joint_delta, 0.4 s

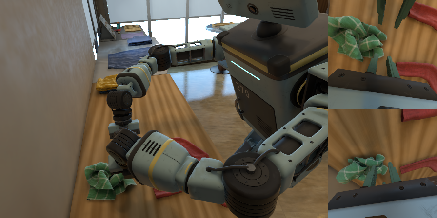R joints 108 16 -99 69 103 -62 -38, 583 -18 881, 0 36 -93, -100 5 2, 32. L joints 102 26 -89 74 -84 69 -47, 584 84 883, 0 -36 -93, -100 5 -2, 24. Torso joints 437. Base. Camera 559 567 1445, -17 -82 -55, -97 23 -4

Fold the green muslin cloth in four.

R489495506487498507466500 L493497501495498488521500 B500500500
